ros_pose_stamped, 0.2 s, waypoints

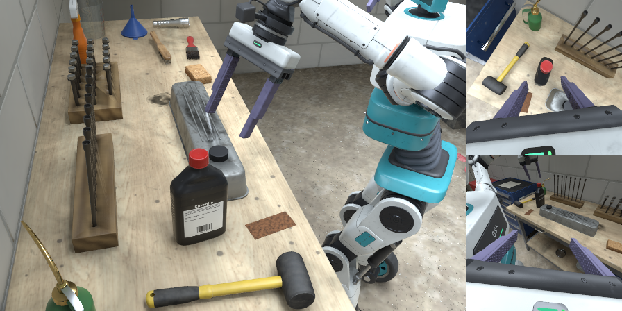R 295 -85 1224, 7 88 -48, 97 -17 -17, 128. L 289 622 1190, 23 36 -90, 97 -18 17, 80. Camera -52 1212 1623, 39 -69 -61, -86 -51 4
right_pose: {position: {x: 0.2949, y: -0.0853, z: 1.2239}, orientation: {x: -0.685, y: -0.518, z: -0.342, w: 0.381}}
right_gripper: {position: 0.1280}
left_pose: {position: {x: 0.2891, y: 0.6216, z: 1.1900}, orientation: {x: -0.739, y: -0.637, z: -0.211, w: 0.064}}
left_gripper: {position: 0.0799}

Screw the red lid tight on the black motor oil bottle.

right_pose: {position: {x: 0.2954, y: -0.0847, z: 1.2236}, orientation: {x: -0.685, y: -0.518, z: -0.342, w: 0.380}}
left_pose: {position: {x: 0.2770, y: 0.6014, z: 1.1967}, orientation: {x: -0.689, y: -0.669, z: -0.272, w: 0.063}}
left_gripper: {position: 0.0804}
